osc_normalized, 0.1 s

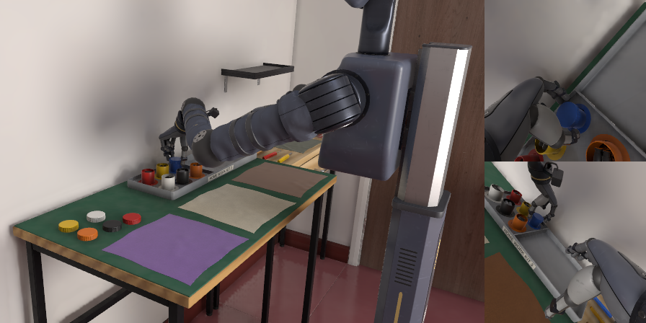R 496 -284 122, 27 12 -96, 87 41 29, 96, tips 15 -12 123, 21 106 124, 4 106 125, -13 107 122, -28 104 102. L 673 -69 56, 2 -1 -100, -95 30 -3, 56, tips 15 -11 124, 23 -81 125, 7 -82 125, -10 -41 58, -22 -41 52. Base. Camera -226 1129 541, 45 -84 -31, -87 -49 5

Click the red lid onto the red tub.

[0.000, 0.000, 0.000, 0.000, 0.000, 0.000, -1.00, 0.000, 0.000, 0.000, 0.000, 0.000, 0.000, 0.000, 0.000, 0.000, 0.000, 0.000, 0.000, 0.000, 0.000, 0.000, 0.000, 0.000, 0.000, 0.000, 0.000, 0.000, -0.23, -0.003, -0.012, 0.000, 0.001, 0.006, 0.000, 0.000, 0.000, 0.000, 0.000, 0.010, -0.002, 0.008, 0.013, 0.010, 0.000, 0.000, 0.000]
